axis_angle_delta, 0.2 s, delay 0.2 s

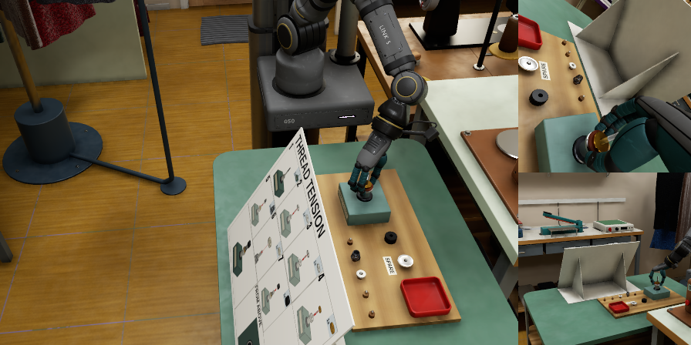R 512 69 84, 0 0 -100, 56 -83 0, 25, tips 13 21 104, 20 58 105, 6 59 105. Base. Camera 1277 -230 840, -74 7 -67, 11 99 -2

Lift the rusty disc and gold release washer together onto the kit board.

position: 0.0 0.0 1.4; gripper: 0.9; thumb: 0.1 1.0 -0.2; index: -0.1 -0.7 -0.2; middle: 0.0 -0.4 -0.1
base: 0.0 0.0 0.0
